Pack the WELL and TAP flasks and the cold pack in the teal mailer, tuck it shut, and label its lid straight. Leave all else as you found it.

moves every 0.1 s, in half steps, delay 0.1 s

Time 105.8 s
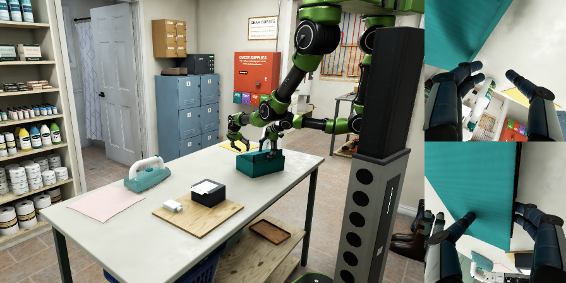C518 R576641638478598498549510414062t500457646i512536647m488538646e677585590 L545644668552581528419536547037t500527645i512471647m488475647e568567570

R504518498464500478500t500509499i500495500m500495500 L418458408492472481500
R502518498471500483500t500510499i500494499m500495500 L420462394492470481500
R502514498481500488500i500497499 L424464388490470481500
Rt500497500i500505500m500505500 L429468385490472481500
R502492498t500494501m500505500 L433472381490472481500
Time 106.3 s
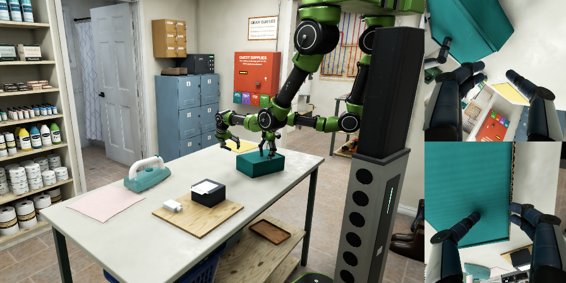C518 R577644638489597481549489414050t500466645i512533646m488533646e669584594 L528636648556575535417549527035t500527645i512474647m488475647e565574556

R504472498t500493501 L437476379490472481500
R507454513502500500500t500493501 L442480376490472481500
R513444531506500501500t500498500 L446482374488472481500
R525446555508500499500t500501500i500501500 L450484373488472481500
R535452574510500499500 L452486371488472479500
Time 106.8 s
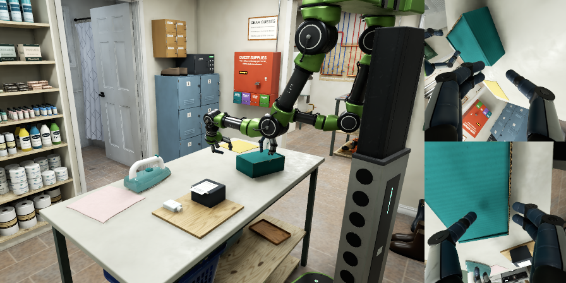C518 R578637642489598482549490414061t500459646i512537646m488537646e669584594 L516632623558571541421561506035t500527645i512474647m488475647e565578544

R542454588512500499500 L456490369490472479500
R545458595514500499500 L456492367490470479500
R545458597514500497500 L460496368492470479500
R545458597516500498500 L463498366492470479500
R537464580 L463500366494470479500
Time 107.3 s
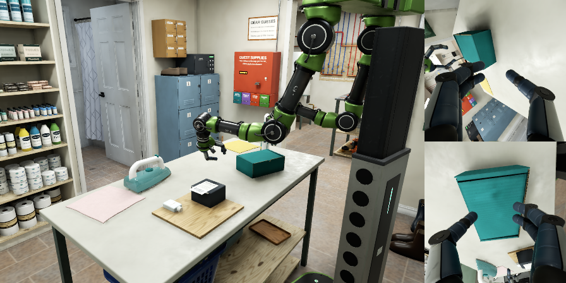C518 R587628661490599491549497413060t500460646i512538646m488537646e668583598 L506630596558564550432572486035t500527645i512474647m488475647e565580534

R526478549508500499500 L465502366494470477500
R512490521 L463504366496468478500
L463506366500468478500
L461506366502468478500
L461506366506466480500
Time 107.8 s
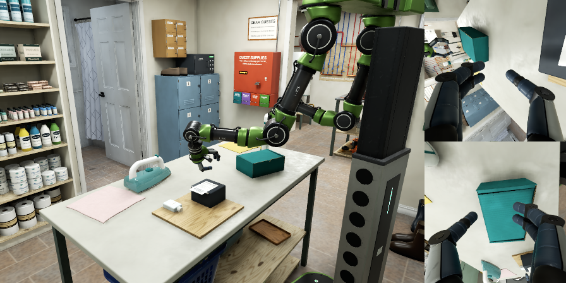C518 R590625668491599494549500413060t500460646i512538646m488537646e668583599 L498631569555556562450581471035t500527645i512474647m488475647e562580526

L456506367508466481500
L454504369512466483500
L450500371513466485500
L446496372515466489500
L444492374517464494500
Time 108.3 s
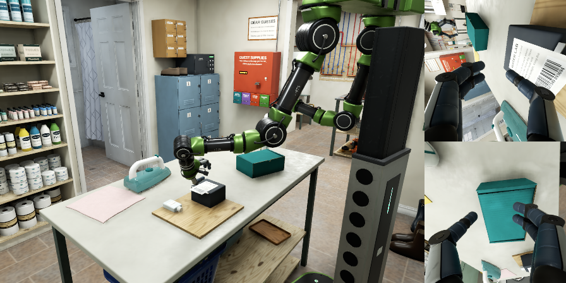C518 R589625668491599494549500413060t500460646i512538646m488537646e668583599 L487632542543544579468589468035t500527645i512474647m488475647e553576516

L441488378518464496500
L451486399516470500500
L470490437
L489494473
L500496496500498500500
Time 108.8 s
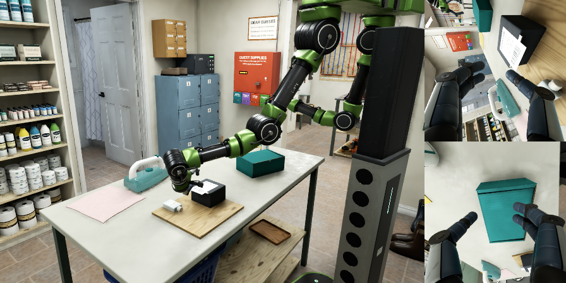C518 R589625667491599495549500413060t500460646i512538646m488537646e668583599 L478630524529535589475593472035t500527645i512474647m488475647e545571506

hold
L504498500
hold
hold
Rt500508500i500492500m500492500 L504526500
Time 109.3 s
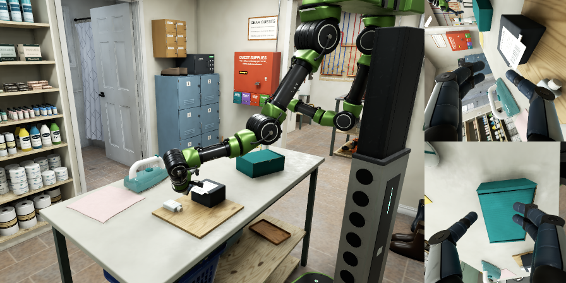C518 R589625668491599495549500413060t500460646i512538646m488537646e668583599 L478630524529535589475593472035t500527645i512474647m488475647e545571506

Rt500512500i500488500m500488500 L506554503
Rt500512500i500488500m500488500 L507576507500498500500
Rt500512500i500488500m500488500 L509576511
Rt500512500i500488500m500488500 L512564521
Rt500504500i500499500m500499500 L515548532
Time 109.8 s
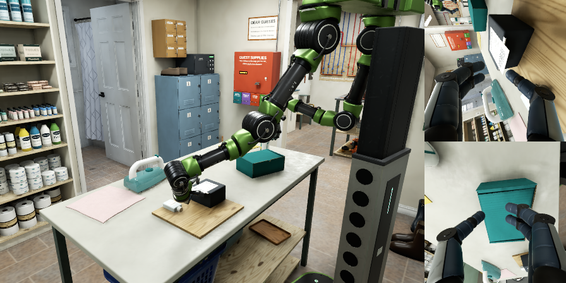C518 R589625668491599495549500413027t500477646i512521647m488521647e668583599 L479643526528534590476593472035t500527645i512474647m488475647e540567504

Rt500508498i500495499m500495499 L516532538
Rt500504500i500497500m500497500 L515520538
Rt500504500i500495500m500496500 L513514533
Ri500496501m500496501 L511510527
Rt500507497i500495498m500495498 L508506519
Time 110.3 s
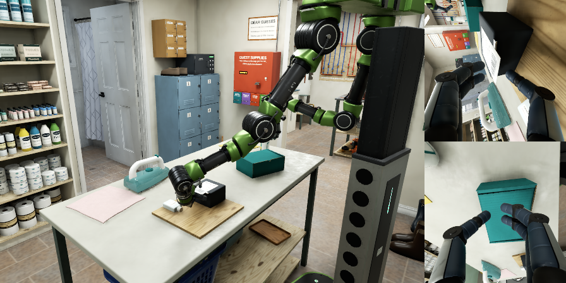C518 R590625668491599495549500413015t500484645i512516647m488516647e668583599 L481648533528535589476593472035t500527645i512474647m488475647e542569508

Rt500501500i500498500m500498500
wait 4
Rt500499500
hold
R504500500 L504496500
hold
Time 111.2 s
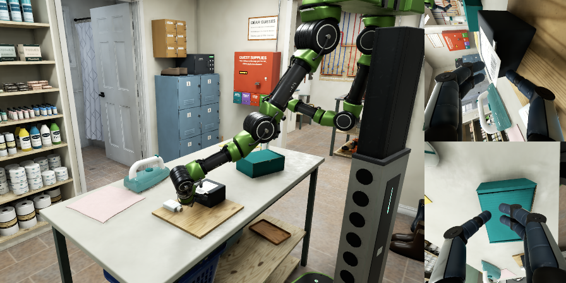C518 R589625668491599495549500413013t500484645i512514647m488515647e668583599 L481649534528535590476593472035t500527645i512474647m488475647e543570508

hold
L504496500
R504498500
hold
hold
Lt500496501i500506500m500506500
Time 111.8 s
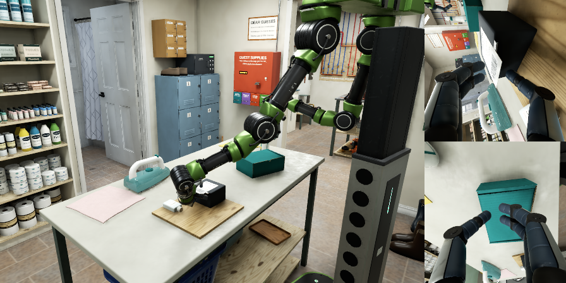C518 R590625668491599494549500413013t500484645i512514647m488515647e668583599 L482648534528535590476593472035t500527645i512474647m488475647e543570509

hold
Lt500495500i500506500m500506500
Lt500494500i500506500m500506500
Lt500494500i500506500m500506500
Lt500494500i500506500m500506500
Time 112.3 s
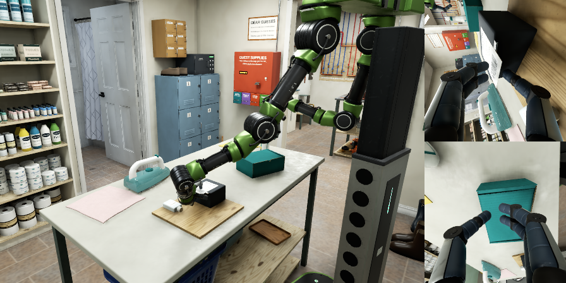C518 R590625668491599495549500413013t500484645i512514647m488515647e668583599 L482648534528535590476593472019t500519646i512483647m488483647e543570509

Lt500494500i500506500m500506500
Lt500494500i500506500m500506500
Lt500494500i500506500m500506500
Lt500494500i500506500m500506500
Lt500494500i500506500m500506500
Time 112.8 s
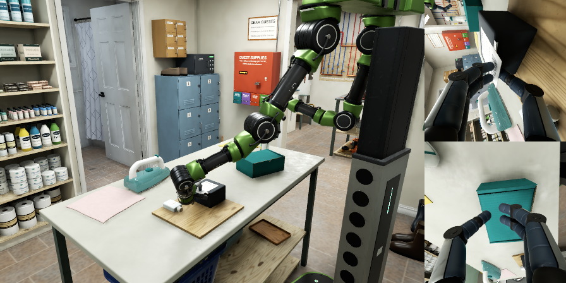C518 R590625668491599495549500413013t500484645i512514647m488515647e668583599 L482648534528535590476593472002t500511646i512491647m488492647e543570509

Lt500498499i500502499m500502499
Lt500495497i500505497m500504498
Lt500491495i500509495m500507496
Lt500488494i500512495m500509496
Li500511495m500508496
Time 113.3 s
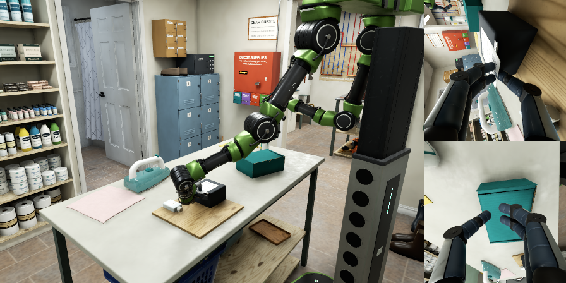C518 R590625668491599494549500413013t500484645i512514647m488515647e668583599 L482648535528535590476593472000t500508645i512492647m488495646e543570509

R490498495500498500500 L502492498
R467498487500496500500 L502482496i500511495
R444496481500494500500 L500470496
R430494477500494502500 L497462492
R426494477500492502500 L493454489
